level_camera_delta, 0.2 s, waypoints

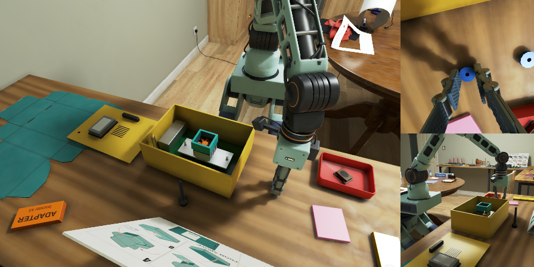R 184 517 327, 0 100 -1, 38 1 92, 25. Base. Camera 545, -3 71 71, 100 4 0

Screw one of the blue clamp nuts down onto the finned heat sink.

R501499501500500500475 B500500500
